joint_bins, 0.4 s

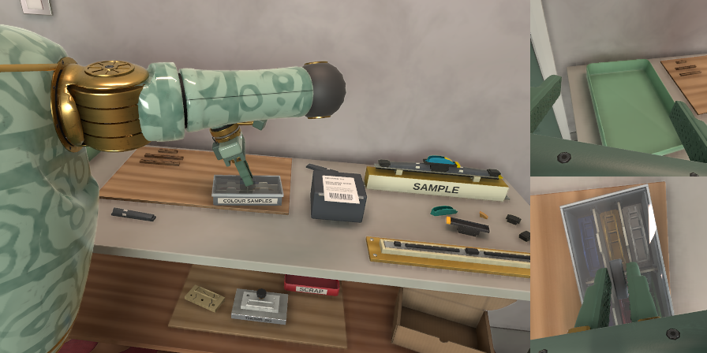R joints 106 75 -114 121 -150 110 105, 404 -435 61, 0 -39 -92, -100 2 0, 17. L joints 13 48 54 143 -119 108 -35, 387 337 334, 77 -48 -41, -55 -83 -6, 110. Torso joints 249. Base. Camera -412 -395 522, 87 -9 -49, -8 -100 4

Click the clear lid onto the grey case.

132 129 129 130 128 134 123 40 128 128 128 128 128 128 128 255 128 128 128 128
